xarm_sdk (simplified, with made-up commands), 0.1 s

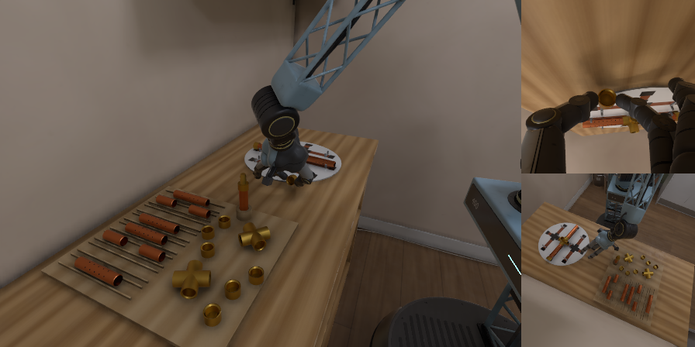R 622 -83 43, -5 -56 -83, 96 -26 12, 23, tips 0 -26 176, 30 94 176, 0 21 178, -30 94 177. Base. Camera 498 631 437, 25 -85 -47, -96 -29 1
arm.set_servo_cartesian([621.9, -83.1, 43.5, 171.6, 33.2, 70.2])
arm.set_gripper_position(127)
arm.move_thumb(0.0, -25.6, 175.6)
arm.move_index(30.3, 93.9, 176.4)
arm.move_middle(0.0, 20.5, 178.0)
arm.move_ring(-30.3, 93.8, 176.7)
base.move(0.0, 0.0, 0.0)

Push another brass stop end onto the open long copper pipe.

arm.set_servo_cartesian([622.5, -83.2, 43.0, 171.6, 33.1, 70.3])
arm.set_gripper_position(44)
arm.move_thumb(0.0, -19.4, 173.5)
arm.move_index(30.3, 94.1, 176.3)
arm.move_middle(0.0, 11.0, 174.7)
arm.move_ring(-30.3, 94.4, 176.6)
base.move(0.1, 0.0, 0.0)
